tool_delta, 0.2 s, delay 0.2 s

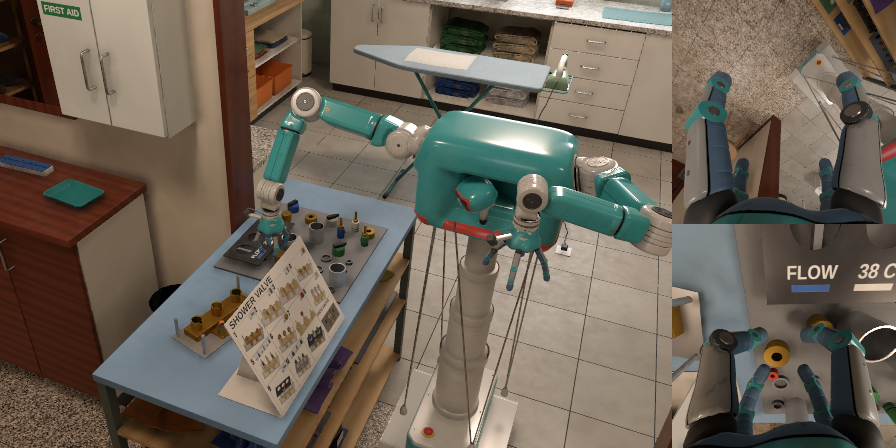R -180 1248 1733, -1 100 0, 93 1 36, 50, tips 0 -32 123, 31 0 123, 0 31 123, -31 0 123. L 458 957 1261, 0 100 0, -91 0 41, 126, tips 0 73 123, 73 0 123, 0 -73 123, -73 0 123. Base. Camera 1348, 1 55 83, 100 -2 0

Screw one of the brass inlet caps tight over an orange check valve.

R501501500500500500501t500500500i501500500m500500500r499500500 L498500499500500500500 B442500501
